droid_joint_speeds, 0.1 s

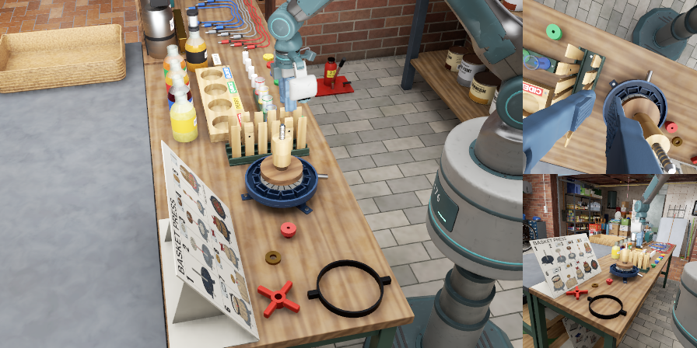R joints 31 38 96 -3 48 -40, 510 -303 218, -6 0 -100, -19 98 1, 22. Torso joints 284. Camera 700 940 1034, -7 -76 -65, -100 9 -1

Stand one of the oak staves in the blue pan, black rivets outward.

[0.24, 0.26, -0.09, 0.12, -0.28, -0.13, 0.75, 0.000]
